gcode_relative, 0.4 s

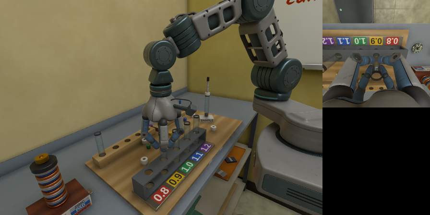R 405 244 138, 1 1 -100, 73 68 2, 18, tips 0 -18 157, 18 0 157, 0 19 157, -19 0 157. Base. Camera 131 575 424, 59 -72 -36, -78 -62 -6

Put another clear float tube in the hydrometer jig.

G91 G1 X0.3 Y-0.8 Z-10.7 A0.0 B0.0 C0.0 S3.0
